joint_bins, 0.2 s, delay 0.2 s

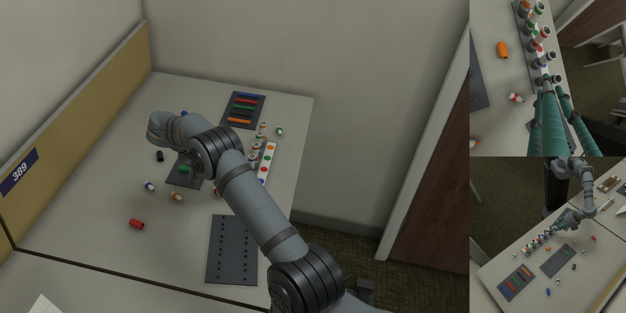R joints 0 17 64 56 -69 90 3, 593 -318 838, -32 -59 -74, -36 -65 67, 34. Torso joints 673. Base. Camera 71 421 1705, 44 -61 -66, -79 -61 3

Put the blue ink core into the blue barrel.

130 125 124 123 125 139 118 68 128 128 128 128
